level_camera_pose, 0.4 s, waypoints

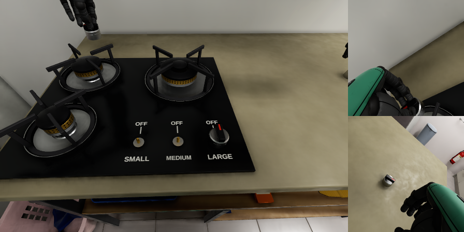R 417 169 331, 0 100 1, 100 0 8, 28, tips 15 25 125, 21 68 125, 4 68 125, -12 69 122, -28 71 109. L -219 156 447, 0 100 0, 16 0 -99, 7, tips 16 -33 124, 21 -56 125, 5 -54 125, -12 -51 121, -27 -53 109. Base. Camera 287, 1 77 64, 100 -1 0
R604542333500600501600500508028t500500500i500500500m500500500r500500500l500500500 L445539362500600500516500401007t500500500i500500500m500500500r500500500l500500500 B500500500

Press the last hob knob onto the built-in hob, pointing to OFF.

R627542344499600501600501510028 L445539362500600500516500401000t500482494i499509496m500510494
